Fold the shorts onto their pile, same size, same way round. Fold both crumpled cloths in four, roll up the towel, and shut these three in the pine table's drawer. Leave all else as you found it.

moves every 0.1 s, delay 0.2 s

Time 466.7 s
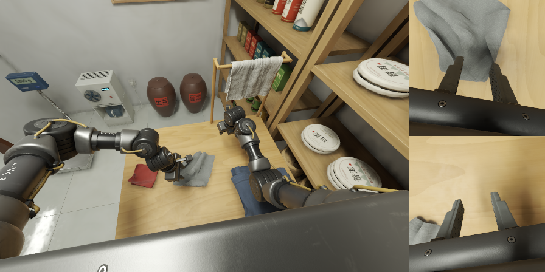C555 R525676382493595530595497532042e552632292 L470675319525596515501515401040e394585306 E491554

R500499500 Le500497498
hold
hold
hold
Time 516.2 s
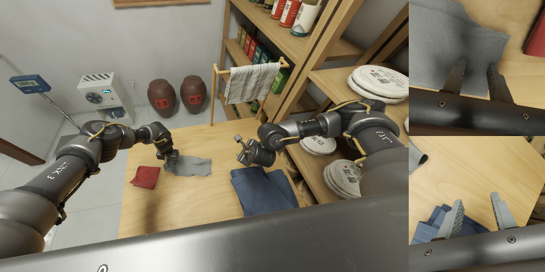C555 R540662344491582556553456573042e606581323 L447704346500600500400500510033e419592311 E491554

hold
L500501500
L500502500
L500503499
L500503499
L500503499
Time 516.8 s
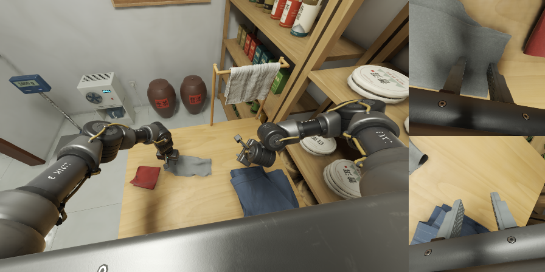C555 R540662344491582556553456573042e606581323 L447705346500600500400500510033e419593311 E491554

L500504500
hold
hold
L500503499499500500500
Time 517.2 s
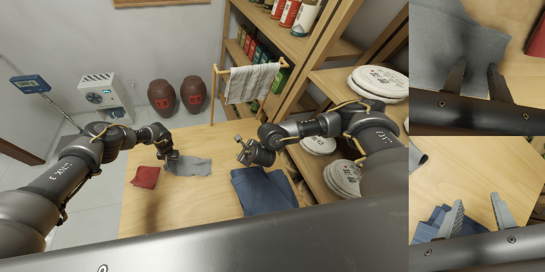C554 R540662344491582556553456573042e606581323 L447705347500600500400500510033e420593311 E491554

hold
hold
hold
L500503500500500500496
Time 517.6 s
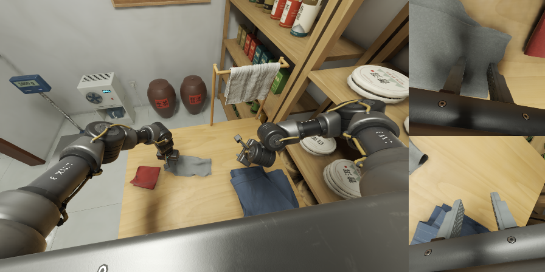C554 R540662344491582556553456573042e606581323 L446705347500600499400500509033e420593311 E491554

hold
hold
L500503499
L500503499500500499495
hold
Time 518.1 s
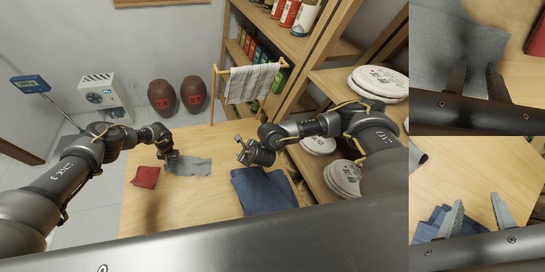C554 R540662344491582556553456573042e606581323 L446705347499600500400499509030e421593311 E491554

L500503499500500500496
hold
L501503499500500500495
hold
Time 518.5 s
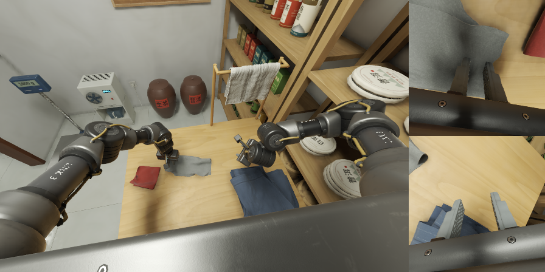C554 R540662344491582556553456573042e606581323 L446705347499600500400499509022e420593311 E491554

L501503499499500499495
hold
L501503499499500499496
L501503499500500500500
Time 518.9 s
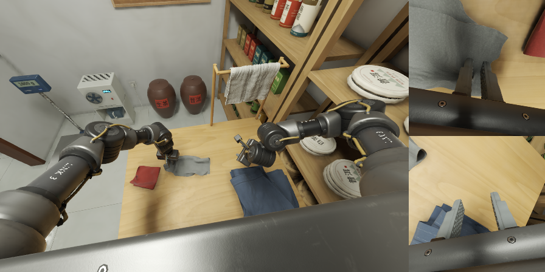C554 R540662344491582556553456573042e606581323 L446705347500600500400500509013e421593311 E491554

L501503499500500500495
L501503499500500500495
hold
hold
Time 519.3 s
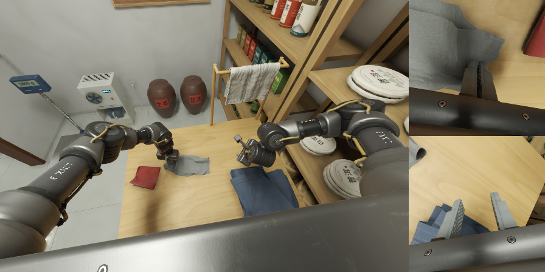C554 R540662344491582556553456573042e606581323 L446705347499600500400499509003e420593311 E491554

hold
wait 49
L501499500
L502497499
L504492499501500499500
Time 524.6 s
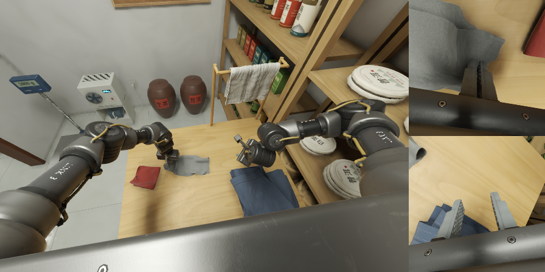C554 R540662344491582556553456573042e606581323 L446705347499600500400499509003e421593311 E491554

L505486499502500500500
L507480500503499500500
L510478499503499500500
L511478499502499500500
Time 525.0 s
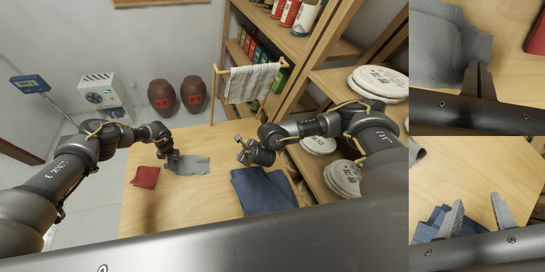C555 R540662344491582556553456573042e606581323 L448700346500600502400499509002e417590312 E491554

L513479499502499500500
L515481499
L517481498501500500500
L519482498501500500500
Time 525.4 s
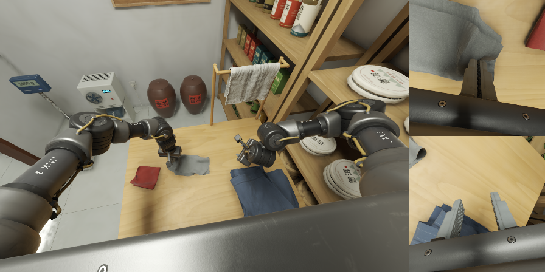C555 R540662344491582556553456573042e606581323 L453693346499600505400499507002e415585314 E491554

L520482498
L522484498501500500500
L523486498
L523490498
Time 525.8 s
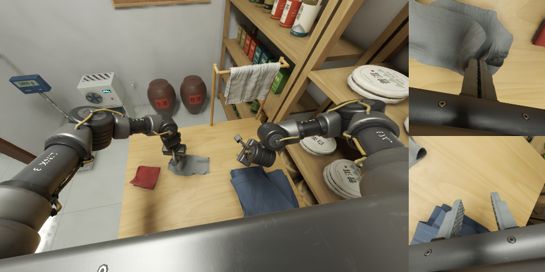C555 R540662344491582556553456573042e606581323 L459686345499600506400499507002e417582315 E491554

L522494499
L523499499
L524504498
L524508498
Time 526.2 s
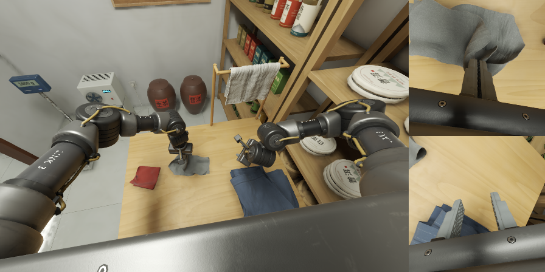C555 R540662344491582556553456573042e606581323 L469683345499600506400499508002e424581316 E491554

L524512498
L523514498501500500500
L521515498
L519516499
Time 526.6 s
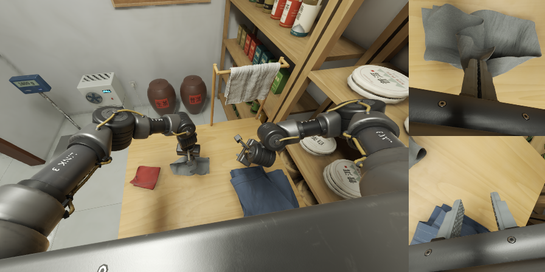C555 R540662344491582556553456573042e606581323 L477686344500600506400499508002e431583316 E491554

L517517499
L515518499
L514520499
L512520499
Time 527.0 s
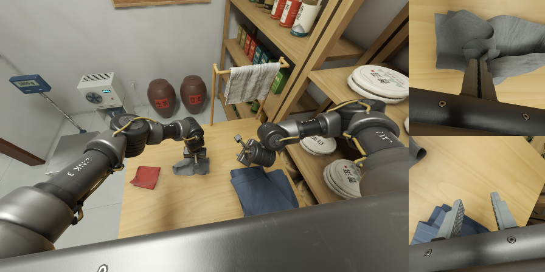C555 R540662344491582556553456573042e606581323 L484693344499600507400499508002e441588313 E491554

L510517499
L506513499
L504509500
L501505500
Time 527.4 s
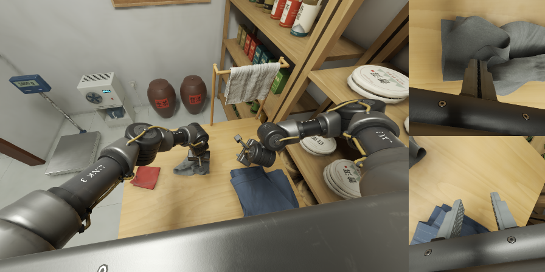C555 R540662344491582556553456573042e606581323 L489700344499600507400499508002e451594308 E491554

hold
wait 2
L500500500
L499499500
L499496500
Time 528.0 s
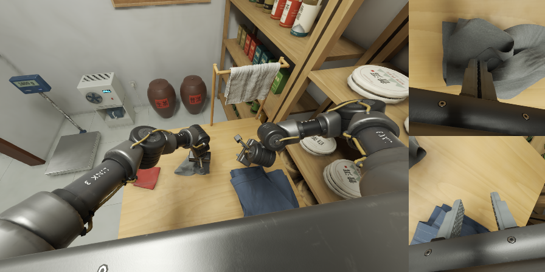C555 R540662344491582556553456573042e606581323 L489701344499600507400499507002e452595308 E491554

L497491501
L495487501e486494506
L492483501
L489480501
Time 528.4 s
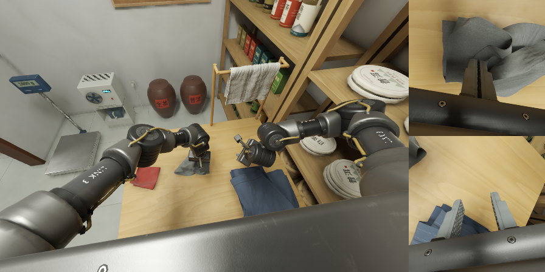C555 R540662344491582556553456573042e606581323 L489699344499600507400499508002e451594308 E491554

L488479501
L485480501
L484482501
L482483502500500501500
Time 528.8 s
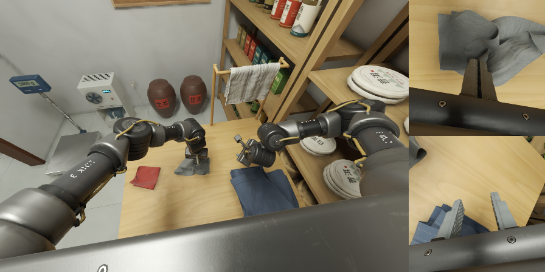C555 R540662344491582556553456573042e606581323 L485692344499600507400499508002e443590312 E491554

L480485501
L478486501
L476488501
L475489502
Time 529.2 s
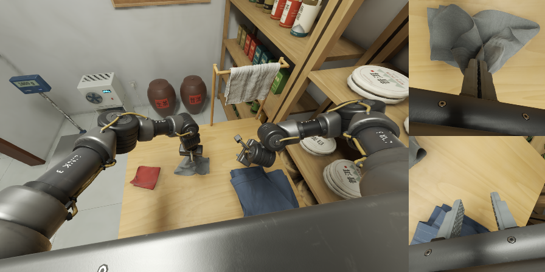C555 R540662344491582556553456573042e606581323 L478686345499600507400498507002e434586315 E491554

L476494501499500500500
L476498501
L477503501
L477507501499500500500
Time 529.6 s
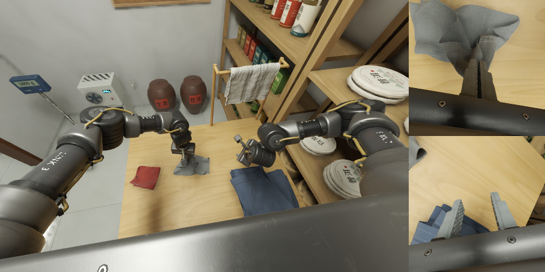C555 R540662344491582556553456573042e606581323 L469683345499600507400498507002e425582316 E491554

L477511501
L476514502
L478515501
L479516501499500500500
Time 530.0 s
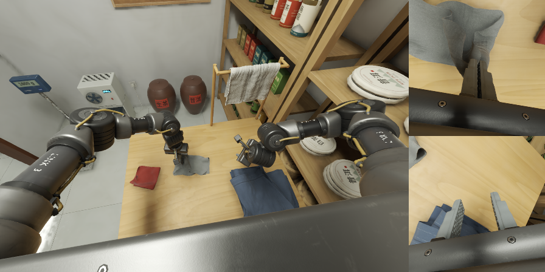C555 R540662344491582556553456573042e606581323 L460685346499600506400498507002e418583315 E491554

L481517501
L482517501498500499500
L483518501498500499500
L484519500497500499500
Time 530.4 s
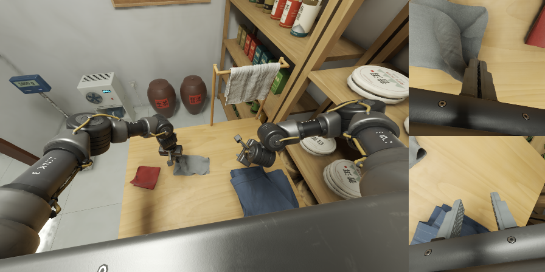C555 R540662344491582556553456573042e606581323 L452692346499600505400498507002e414586313 E491554

L486519500
L489517501498500500500
L492514500
L494510500499500500500
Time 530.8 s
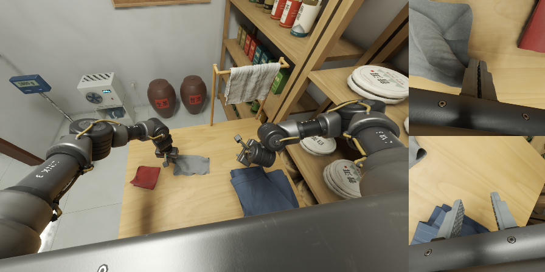C555 R540662344491582556553456573042e606581323 L446700346500600501400500508002e414591311 E491554

L496506500
hold
hold
hold
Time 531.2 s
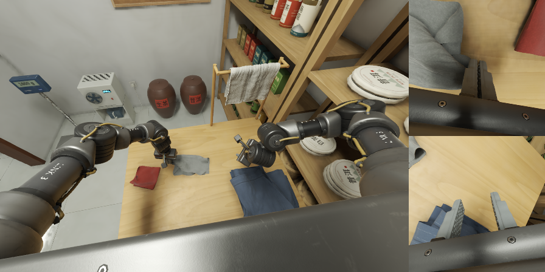C555 R540662344491582556553456573042e606581323 L444702346500600500400500508002e415593310 E491554

L500497500
L501493501501500500500
L501487502502500499500
L501483502502500499500
L500477503503500499500
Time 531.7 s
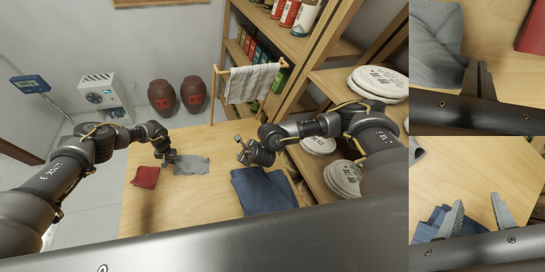C555 R540662344491582556553456573042e606581323 L444701347500600501400500508002e413591310 E491554

L501474504503500499500
L501471504504499498500
L502471504503500498500
L501474503503500499500
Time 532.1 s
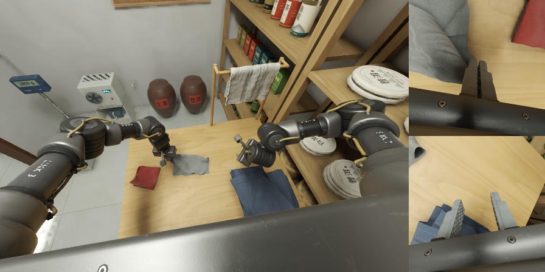C555 R540662344491582556553456573042e606581323 L445694348501600504400501508002e408587311 E491554

L501478503503500499500
L501485502
L501489501
hold
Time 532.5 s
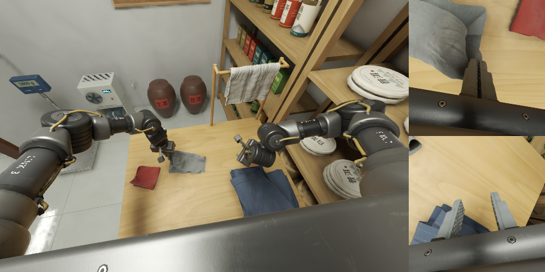C555 R540662344491582556553456573042e606581323 L445684349503600509400502507002e402581312 E491554

hold
hold
hold
hold
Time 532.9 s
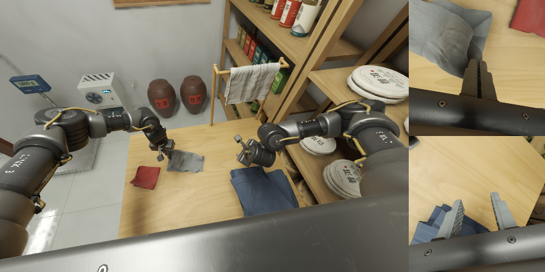C555 R540662344491582556553456573042e606581323 L445681349503600509400503507002e401579312 E491554

R496502499499499501500
R491505498498498501500
R485510496495497502500
R478514494493495503500
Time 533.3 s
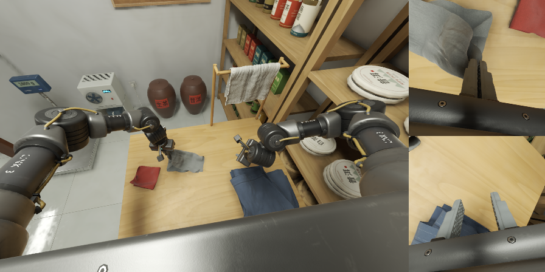C555 R540663344490583556552457573042e606581323 L445681349503600509400503507002e401579312 E491554

R471519492491494504500
R466521490490493505500
R464523490489493505500e481512506
R463523490489492505500e479511506 Le500497501
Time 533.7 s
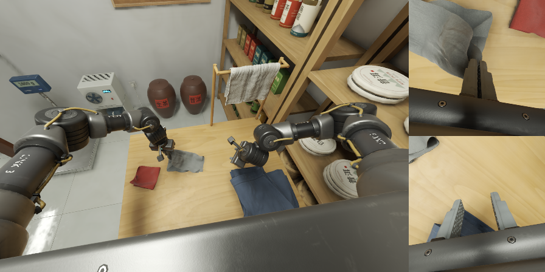C555 R531669342484587547549466580042e603584323 L445681349503600509400503507002e401579312 E491554

R463523490489492505500
R463522489489492505500 L500499501
R464523489488492505500
R465522489489492505500
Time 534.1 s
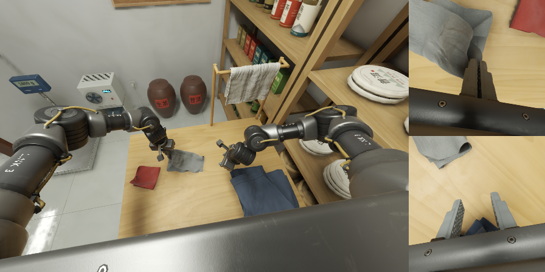C555 R517677338474591532542481589042e596589325 L445681349504599509400503507002e402579312 E491554

R468520491490493505500
R473516491492494504500
R481511495494496503500e483505503
R486508496496497502500
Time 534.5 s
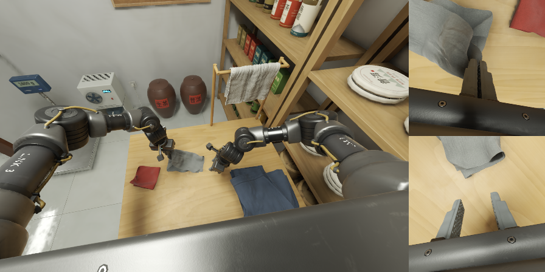C555 R504686334466593516534496594042e587595326 L445681349503600509400503507002e402579312 E491554

R493504498
hold
hold
hold
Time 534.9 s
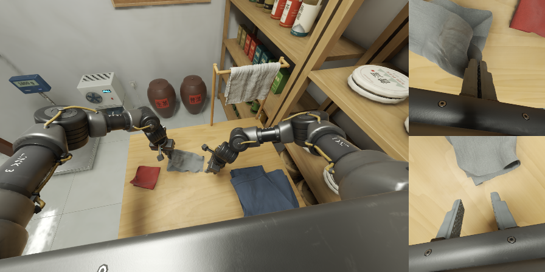C555 R499688332464593510531502595042e582596326 L445681349503600509400503507002e402578312 E491554

R500500500499500500500
hold
hold
hold
R496500499501499498497
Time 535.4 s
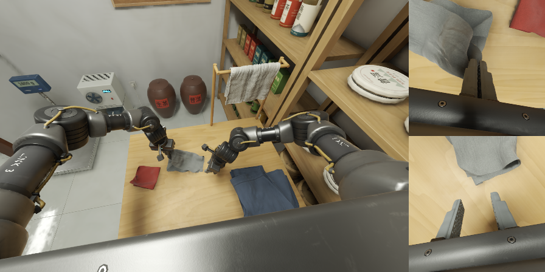C555 R499688333464593509531502595042e582596326 L445681349503600509400503507002e402578312 E491554

R492500499502498497496
R485501498503495495500
R480502498504494492500
R475504498505491490500
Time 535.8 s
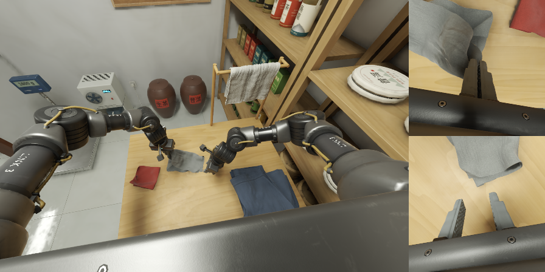C555 R497688332466593510529500596038e579596327 L445681349503600509400503507002e401578312 E491554

R473506498506490488495
R475509499507489487500
R478510499507490487500
R484511500507490487500
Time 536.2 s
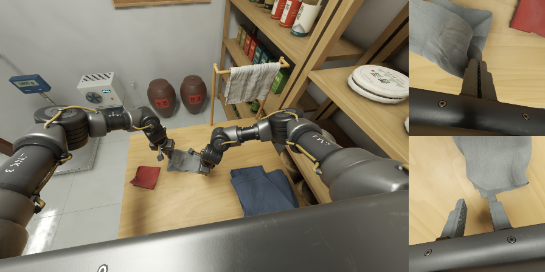C555 R488690331477596513517491598033e564596329 L445681349503600509400503507002e402578312 E491554

R489511501506490488500
R493514502505492491500
R496517502503495495497
R498520501e487508492
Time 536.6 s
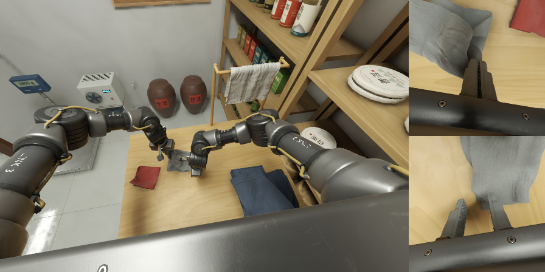C555 R482695332491598520500480598033e542597327 L445681349503600509400503507002e402578312 E491554

R499519501
R499516501
R500511500
R500506500
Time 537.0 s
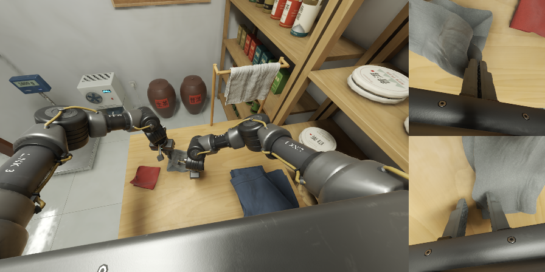C555 R481702332493598521498479598030e539599325 L445681349503600509400503507002e402579312 E491554

hold
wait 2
R500500500500500500497
R500500501500500500494
R500500502
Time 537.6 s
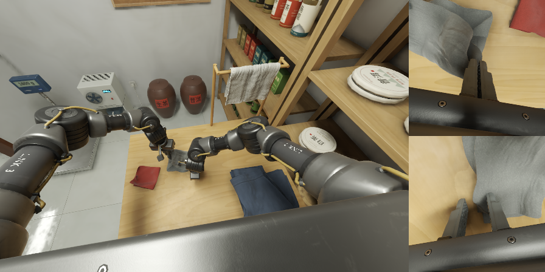C555 R481704332492598521498479598030e539601324 L445681349503600509400503507002e402579312 E491554

R500500503500500500494
R500500504
R500501504500501500494
R500501505
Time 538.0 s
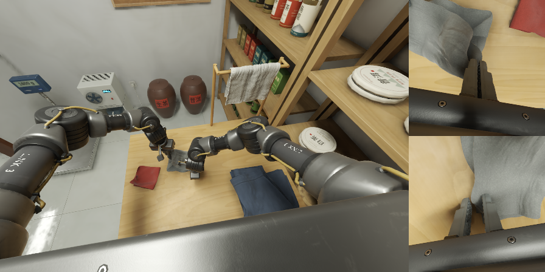C555 R482704333492598521498479598018e539601324 L445681349503600509400503507002e402579312 E491554

R500501504500500500497
R500500503
R500500502
hold
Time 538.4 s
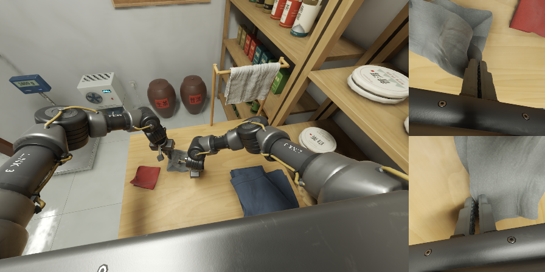C555 R481704335493598521499479598008e538601324 L445681349503600509400503507002e402579312 E491554

hold
hold
R500500500500500500495
hold
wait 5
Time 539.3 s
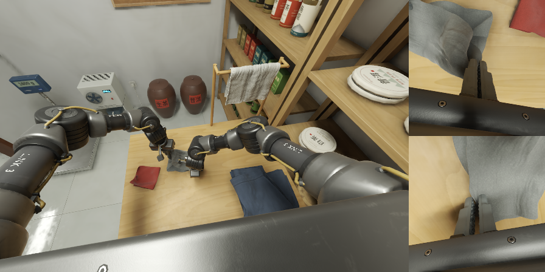C555 R481705335492598521498479598008e538601324 L445681349503600509400503507002e402579312 E491554

hold
hold
hold
hold
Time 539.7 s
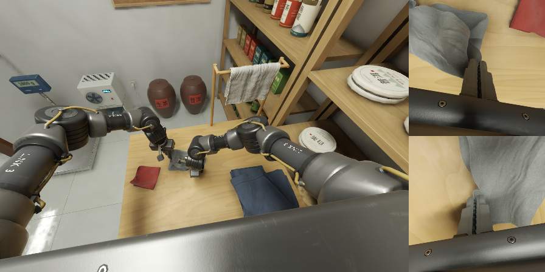C555 R481704336492598521498479598002e538601324 L445681350503600509400503507002e402579312 E491554

hold
R501498500
R501495500
R502490501
R503486502
R504481504
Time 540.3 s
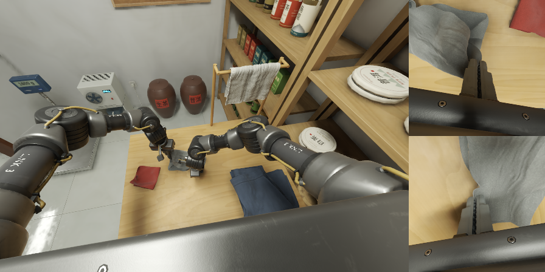C555 R482704335493598521498479598002e539600324 L445681349503600509400503507002e402579312 E491554

R505479505
R506478506501501501500e511485511
R507479507501503503500
R508479508502504504500
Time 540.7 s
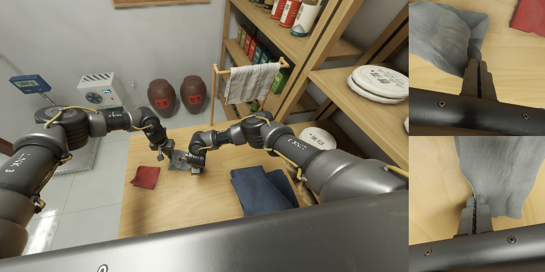C555 R483697337492598521498479598002e541597327 L445681349503600509400503507002e402579312 E491554

R509479508502504504500
R510480509502503504500
R510481510502503504500
R510484511502503503500
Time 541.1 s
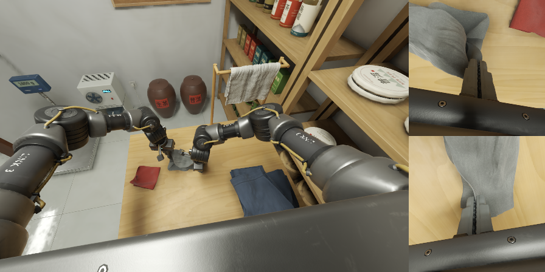C555 R486689339489597523504477597002e548592331 L445681349503600509400503507002e402578312 E491554

R509486509501503503500
R507491507501502502500
R505493505
hold
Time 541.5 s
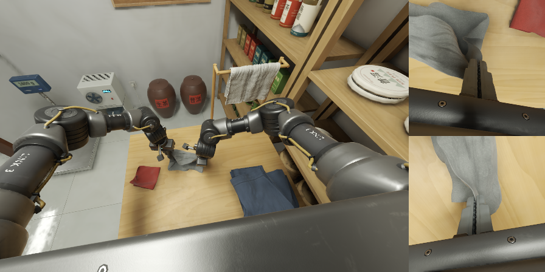C555 R490683343486596526508475596002e555589333 L445681349503600509400503507002e402578312 E491554

hold
R500500500
hold
hold
hold
